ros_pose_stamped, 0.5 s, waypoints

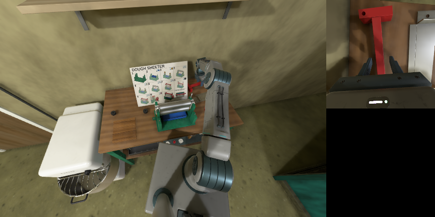R 791 -19 38, 15 -21 -97, -84 -55 -1, 50. Base. Head 11 56. Camera -7 164 735, 54 11 -83, 20 -98 0
pose: {position: {x: 0.7906, y: -0.0188, z: 0.0382}, orientation: {x: 0.873, y: -0.471, z: 0.117, w: 0.058}}
gripper: {position: 0.0503}
base: {forward: 0.0000, left: 0.0000, turn_left: 0.000}
head: {pan: 0.198, tilt: 0.983}

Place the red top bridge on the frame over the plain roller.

pose: {position: {x: 0.7947, y: -0.0250, z: 0.0306}, orientation: {x: 0.873, y: -0.470, z: 0.118, w: 0.058}}
base: {forward: 0.0002, left: 0.0000, turn_left: 0.000}
